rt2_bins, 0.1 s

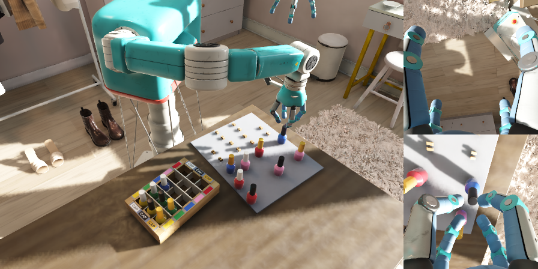R 535 -174 107, 0 -1 -100, 94 33 0, 28, tips 0 -21 123, 21 0 123, 0 20 123, -20 0 123. L 477 194 301, 0 0 -100, 0 -100 0, 126, tips 0 73 123, 73 0 123, 0 -73 123, -73 0 123. Base. Camera 518 -907 692, -25 69 -68, 94 33 -1

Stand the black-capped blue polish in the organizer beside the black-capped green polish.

0 128 128 127 128 128 128 199 128 128 128 128 128 128 128 128 128 128 128 128 128 128 128 128 128 128 0 128 128 128 128 128 128 128 128 128 128 128 128 128 128 128
